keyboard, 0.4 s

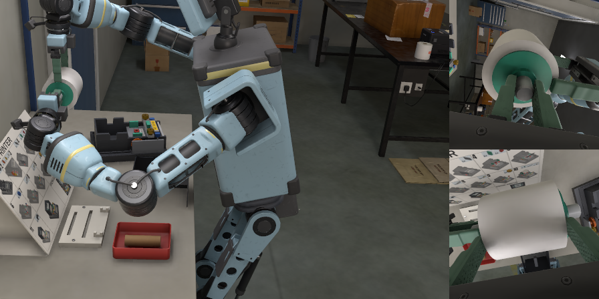R -454 532 1557, 0 100 2, -8 -2 100, 102. L -448 588 1482, -5 -11 99, 0 -99 -11, 22. Base. Camera 959, 3 44 90, 100 -7 0

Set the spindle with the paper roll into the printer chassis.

R> x10 L> z36
